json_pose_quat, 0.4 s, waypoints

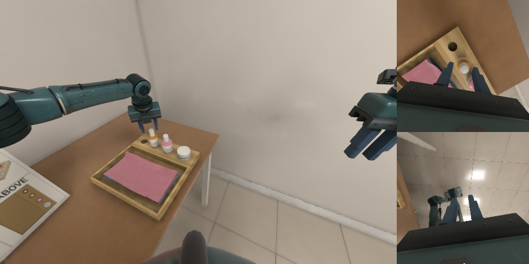R 321 -352 284, 0 1 -100, -18 -98 -1, 26. L 621 196 138, 23 8 -97, 32 -95 0, 44. Base. Camera 116 -2 503, 79 -2 -61, -2 -100 0
{"right": {"position": [0.321, -0.352, 0.284], "rotation": [0.004, -0.996, 0.088, -0.001], "gripper": 0.026}, "left": {"position": [0.621, 0.196, 0.138], "rotation": [0.021, -0.979, -0.161, -0.122], "gripper": 0.044}, "base": [0.000, 0.000, 0.000]}

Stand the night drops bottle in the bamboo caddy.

{"left": {"position": [0.574, 0.248, 0.162], "rotation": [0.020, -0.973, -0.204, -0.108], "gripper": 0.048}}
